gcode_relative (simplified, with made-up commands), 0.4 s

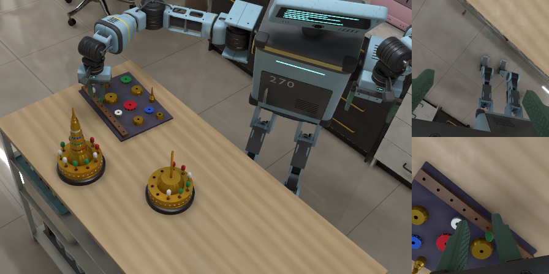R 370 -671 148, 0 1 -100, 36 -93 0, 29. L 364 234 427, 0 0 -100, 0 -100 0, 110. Base. Camera 1525 57 1356, -67 -17 -72, -34 94 9

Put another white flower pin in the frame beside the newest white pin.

T1 G91 G1 X-72.3 Y-55.6 Z-12.2 A0.0 B-0.1 C0.5 S28.7
